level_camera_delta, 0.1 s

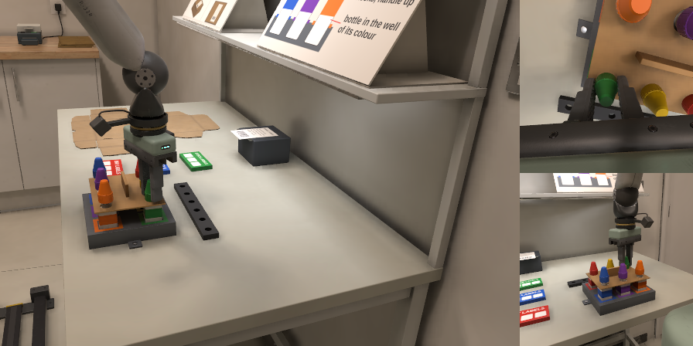R -188 379 782, 0 100 0, -67 0 74, 25. Base. Camera 465, 2 39 92, 100 -5 0

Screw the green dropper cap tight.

R500500500500517500494
